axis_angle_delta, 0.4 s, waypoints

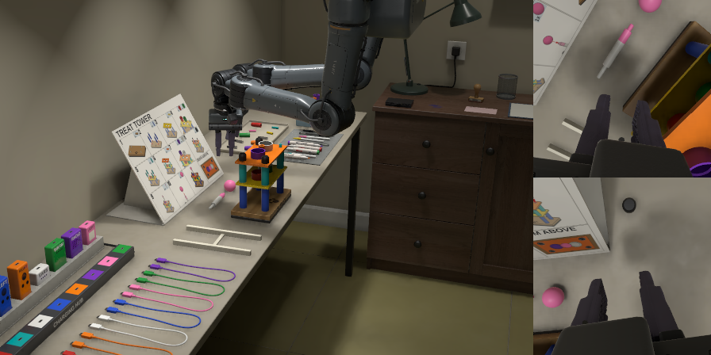R 507 -171 136, 20 4 -98, 4 -100 -3, 36. L 429 91 179, 5 -3 -100, -91 -41 -4, 26. Base. Camera -353 2002 926, 30 -88 -37, -95 -32 0

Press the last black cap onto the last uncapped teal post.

right position: 7.1 -2.8 -5.7; rotation: 0.02 -0.28 0.96 27.7
left position: 3.5 -3.0 -11.7; rotation: 0.09 0.12 -0.99 22.8
base: 0.0 0.0 0.0
